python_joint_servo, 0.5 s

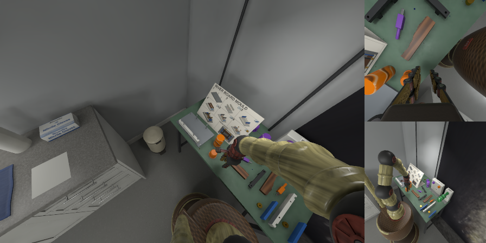R joints -30 -6 34 122 1 31 88, 347 185 118, -1 1 -100, -86 -51 0, 27. Torso joints 245. Base. Camera 27 241 874, 41 37 -83, 67 -74 0
arm.servo_j([-0.517, -0.113, 0.587, 2.121, 0.022, 0.548, 1.534])
arm.gripper.move(0.027)
torso.move(0.245)
base.move(0.000, 0.000, 0.000)

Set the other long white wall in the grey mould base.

arm.servo_j([-0.107, -0.191, 0.603, 2.221, 0.001, 0.516, 0.769])
